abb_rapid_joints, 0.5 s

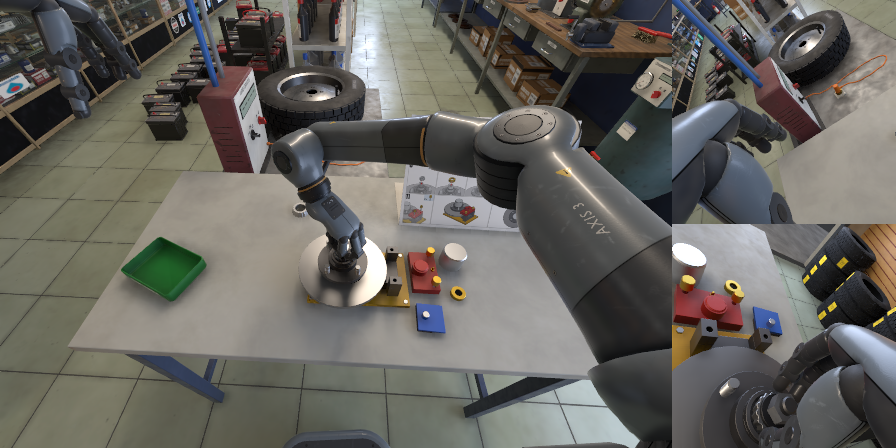R joints 91 24 -98 61 -70 106 5, 495 -31 988, 0 1 -100, -69 -72 -1, 33, tips 16 22 123, 26 72 124, 6 72 125, -13 41 67. L joints 51 81 -10 119 81 -98 45, 529 297 1316, 0 0 -100, -100 0 0, 96, tips 17 13 122, 29 -106 123, 6 -107 125, -18 -107 121. Torso joints 726. Head -2 49. Camera 128 -2 1478, 66 -3 -75, -4 -100 0
T_ROB_R: MoveAbsJ [91.1,24.0,-98.4,61.4,-70.5,105.9,5.4], vmax, fine, tool0;
T_ROB_R: g_MoveTo 33.5;
T_ROB_R: Set_thumb [16.5,21.8,123.4];
T_ROB_R: Set_index [25.8,71.8,124.4];
T_ROB_R: Set_middle [5.6,71.8,124.7];
T_ROB_R: Set_ring [-13.1,40.6,66.6];
T_ROB_L: MoveAbsJ [50.7,81.4,-10.0,119.3,81.0,-97.7,44.5], vmax, fine, tool0;
T_ROB_L: g_MoveTo 96.0;
T_ROB_L: Set_thumb [16.9,12.7,121.9];
T_ROB_L: Set_index [29.1,-106.0,123.5];
T_ROB_L: Set_middle [5.6,-106.9,124.6];
T_ROB_L: Set_ring [-18.0,-107.0,121.0];
Set_torso [725.7];
Set_head [-2.1,48.8];

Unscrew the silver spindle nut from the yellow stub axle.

T_ROB_R: MoveAbsJ [81.3,34.8,-90.9,63.3,-53.4,92.8,51.9], vmax, fine, tool0;
T_ROB_R: g_MoveTo 33.7;
T_ROB_R: Set_thumb [16.4,21.9,123.4];
T_ROB_R: Set_index [25.3,71.8,124.3];
T_ROB_R: Set_middle [5.6,72.3,124.8];
T_ROB_R: Set_ring [-13.3,40.6,66.7];
T_ROB_L: MoveAbsJ [50.5,81.4,-9.9,119.4,81.0,-97.7,44.6], vmax, fine, tool0;
